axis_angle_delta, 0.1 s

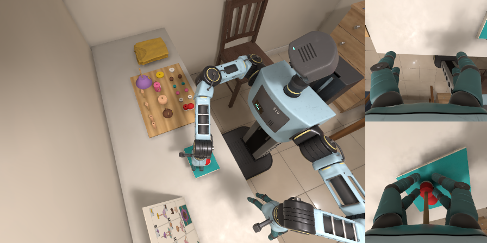R 496 55 55, 5 -2 -100, -41 -91 0, 21, tips 19 -18 131, 19 18 131, -19 20 132, -19 -20 132. L 377 362 211, 0 0 -100, 0 -100 0, 112, tips 19 66 131, 19 -66 131, -19 -66 131, -19 66 131. Base. Camera 635 244 945, -16 -43 -89, -92 39 -2

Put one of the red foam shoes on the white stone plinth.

right position: 0.0 0.0 -0.1; rotation: 0.59 -0.71 0.38 0.1; gripper: 2.1; thumb: 0.0 0.0 0.0; index: 0.0 0.0 0.0; middle: 0.0 -1.2 -0.4; ring: 0.0 1.1 -0.4
left position: 0.0 0.0 0.0; rotation: 0.61 0.79 0.04 0.1
base: 0.0 0.0 0.0
